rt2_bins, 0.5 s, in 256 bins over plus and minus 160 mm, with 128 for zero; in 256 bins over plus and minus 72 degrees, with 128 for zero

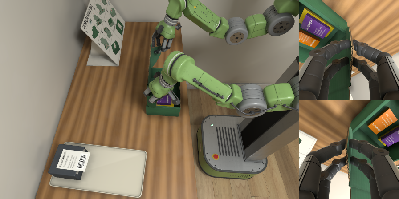R 603 -147 192, 32 15 -93, -65 75 -10, 0, tips 19 -8 146, 18 5 146, -18 7 146, -18 -6 146. L 608 135 192, 31 -18 -93, 74 66 12, 0, tips 19 8 146, 18 -5 146, -18 -5 146, -18 7 146. Base. Camera 591 596 867, 4 -55 -83, -100 -7 0

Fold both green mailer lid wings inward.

0 122 137 127 134 130 96 255 128 128 128 128 128 128 128 128 128 128 128 128 120 120 128 123 131 161 255 128 128 128 128 128 128 128 128 128 128 128 128 128 128 128
